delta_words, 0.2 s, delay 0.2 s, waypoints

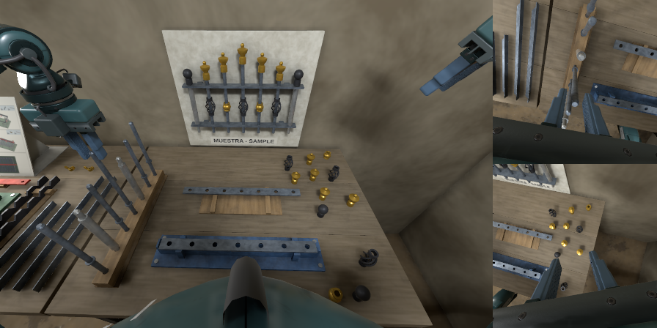R 376 145 379, -18 91 37, 91 0 42, 44. L -351 282 336, 0 100 1, 100 0 -2, 26. Base. Head 0 43. Camera 564, 0 69 73, 100 0 0

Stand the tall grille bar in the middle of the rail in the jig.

R right 0 L left 2 down 12 away 2 tipaway 0
